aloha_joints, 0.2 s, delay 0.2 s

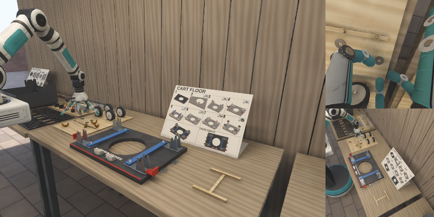R joints -22 44 98 0 39 -23, 573 210 44, 0 -1 -100, 70 72 -1, 34, tips 0 -27 134, 112 -37 130, 14 19 132, -15 20 132, -110 -36 131. Torso joints 693. Base. Camera -150 -1007 464, 77 57 -28, 60 -80 1
[-0.389, 0.763, 1.707, -0.007, 0.673, -0.404, 0.22, 0.000, -0.027, 0.134, 0.112, -0.037, 0.130, 0.014, 0.019, 0.132, -0.015, 0.020, 0.132, -0.110, -0.036, 0.131, 0.693, 0.000, 0.000, 0.000]

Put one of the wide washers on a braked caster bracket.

[-0.386, 0.764, 1.712, -0.002, 0.664, -0.410, 0.21, 0.000, -0.025, 0.132, 0.112, -0.037, 0.129, 0.015, 0.020, 0.133, -0.014, 0.020, 0.133, -0.113, -0.036, 0.129, 0.693, 0.000, 0.000, 0.000]
